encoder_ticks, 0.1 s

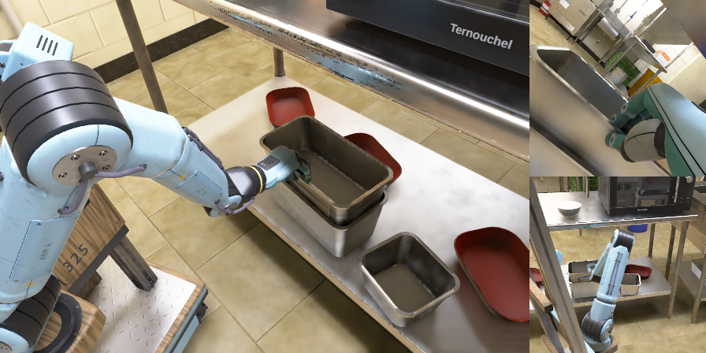R joints -20 33 42 134 0 -49 -29, 603 455 218, 29 48 -83, 26 79 55, 0, tips 15 42 124, 21 55 126, 3 53 125, -12 52 122, -27 50 109. Torso joints 146. Camera 871 -132 866, -36 61 -71, 90 42 -10
1816,2422,2525,3576,2043,1489,1722,0,15,42,124,21,55,126,3,53,125,-12,52,122,-27,50,109,146

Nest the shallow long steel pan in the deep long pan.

1803,2483,2510,3580,2031,1427,1693,0,17,77,105,18,26,111,4,46,121,-11,46,119,-27,50,109,146
